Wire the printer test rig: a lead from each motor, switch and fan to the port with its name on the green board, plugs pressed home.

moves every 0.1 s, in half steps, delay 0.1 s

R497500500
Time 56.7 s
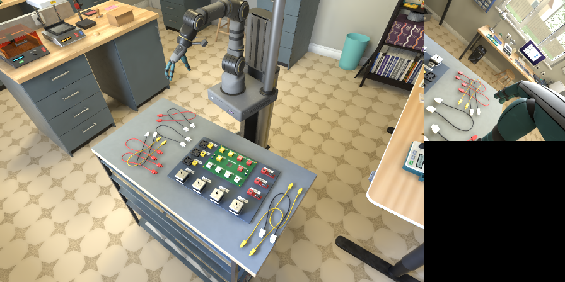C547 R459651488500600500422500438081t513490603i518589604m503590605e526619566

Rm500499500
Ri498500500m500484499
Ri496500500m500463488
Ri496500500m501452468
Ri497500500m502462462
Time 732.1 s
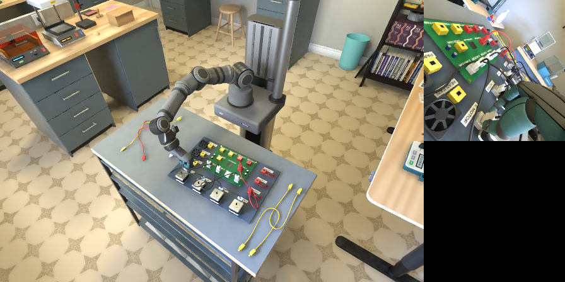C547 R463717410494599491582500443004t511530604i512555606m505538553e477664496

R501502504t504518493
R501504504
hold
R500506503
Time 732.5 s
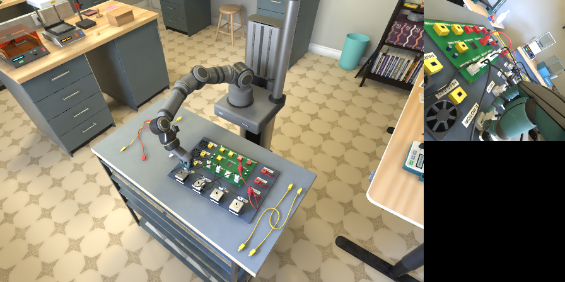C547 R463717411494599491582500443004t510530604i516554606m505538553e477664497

hold
hold
hold
R497504500500494500500t504516494i500481493
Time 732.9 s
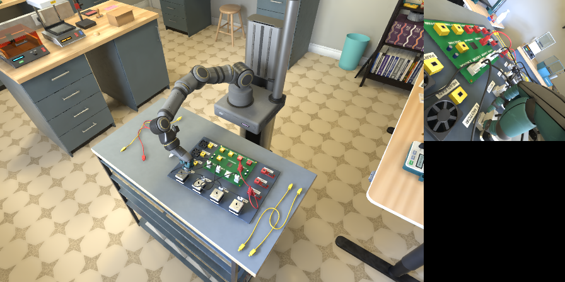C547 R463717411494599491582499442003t510530604i516554606m505538553e477664497

R497504500500488500500t504515495i500483494
R496504498500482500500t504514495
R497504497500478500500t504513496i502484495
R496502495500476500500i501485495
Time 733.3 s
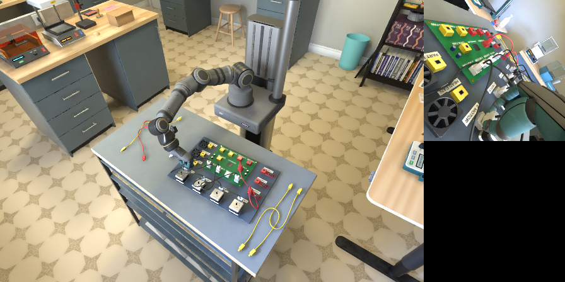C547 R463717411495599490586499449004t511530604i514554606m505538553e478666495

R497504497501478502500t503513496
Rt502513496
hold
R498504501500498500500t502513496i502486496
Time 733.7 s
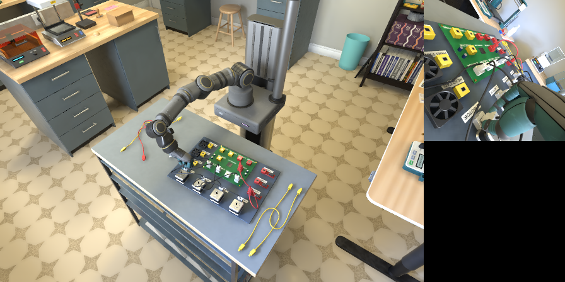C547 R463717410496599490591500459005t512529604i513554606m505538553e481671489

hold
hold
R497504500500508500500t502515495i503483495
R500504500500514500500t503519492i504479492
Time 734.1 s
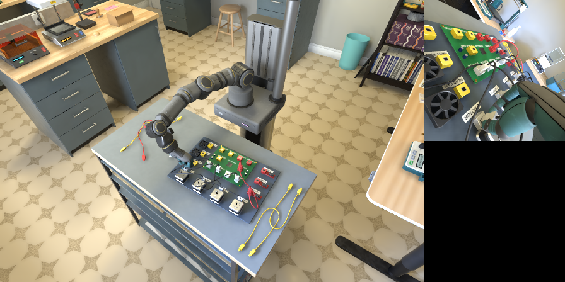C547 R463717410496599490591500459004t512529604i512555606m505538553e481671488

R500504500500520500500t503520492i504478492e478482536
R501504502500520500500i503478491
R500506500
hold
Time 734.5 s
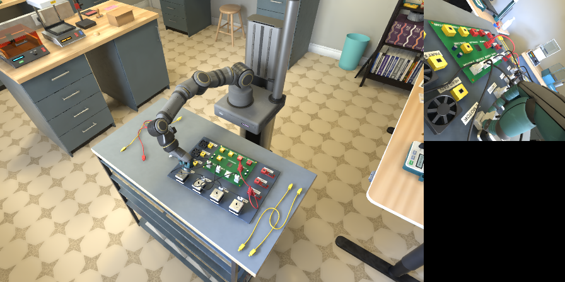C547 R463717410495599491586500448004t511530604i512554606m505538553e478668494

R497506500500502500500
R498506501
hold
hold
